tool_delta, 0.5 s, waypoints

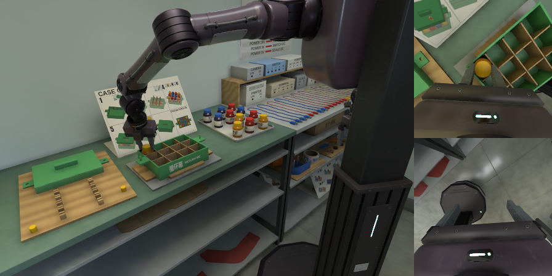R 635 544 1051, 0 100 0, 99 0 15, 110. L -253 460 903, 4 94 34, 99 0 -11, 37. Base. Camera 1349, -2 43 90, 100 4 0

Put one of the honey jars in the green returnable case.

R500501501500500500500 L499500502500500499512 B500499500
